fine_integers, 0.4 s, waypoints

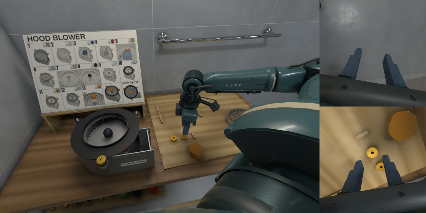R 330 -381 878, 1 0 -100, -72 69 0, 37. L -144 375 396, -42 -10 -90, -75 59 29, 41. Base. Head -40 40. Camera 95 -54 1314, 59 -49 -64, -64 -77 0
33005,-38060,87830,-12299,28833,32,3711,-14418,37532,39575,12383,-24026,-1557,4098,0,0,0,-6903,6966

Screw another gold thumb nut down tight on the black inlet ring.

33067,-38090,82340,-12287,28843,28,3711,-14417,37523,39573,12383,-24024,-1556,4098,-17,7,-1,-6894,6965
